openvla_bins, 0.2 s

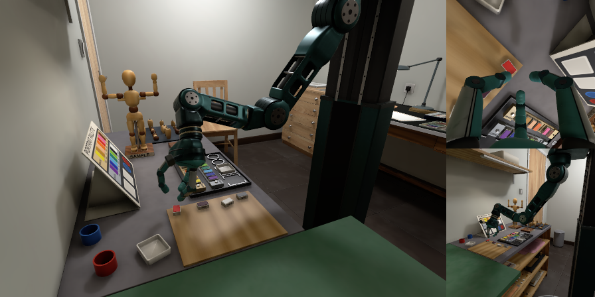R -130 117 668, -33 89 31, -59 -45 67, 38, tips 0 -28 152, 23 13 152, -24 14 152. Base. Camera 1215, -1 -93 -37

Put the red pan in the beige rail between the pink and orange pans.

126 135 115 128 120 126 65 128 128 128 128 128 128 128 128 128 128 128 128
